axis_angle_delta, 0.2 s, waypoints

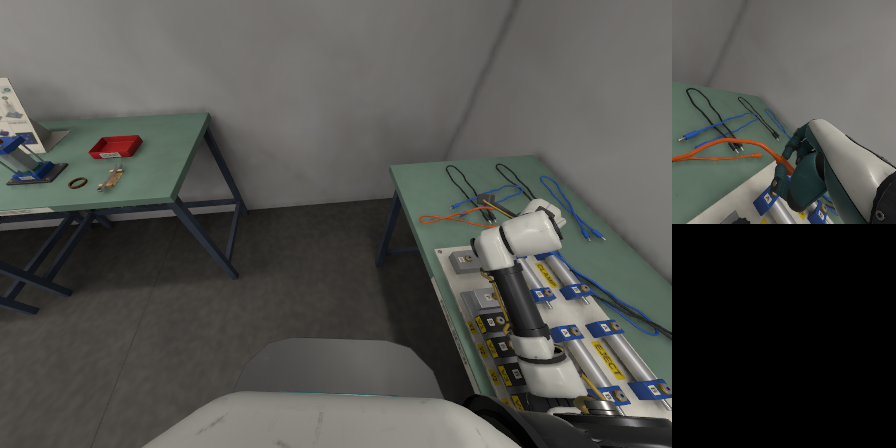R 452 -472 165, 30 -28 -91, 57 -71 40, 3, tips 20 33 107, 19 56 108, 6 45 62, -10 43 56, -22 42 51. Base. Head 2 52. Camera 70 -3 644, 61 2 -79, 3 -100 0

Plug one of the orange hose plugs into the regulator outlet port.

position: -1.2 2.1 0.3; rotation: 0.37 -0.76 -0.53 13.9; gripper: 0.0; thumb: 0.1 2.2 -1.4; index: 0.5 -1.9 -1.4; middle: 0.0 0.0 0.0; ring: 0.0 -0.1 0.0; little: 0.1 0.0 0.0
base: 0.0 0.0 0.0
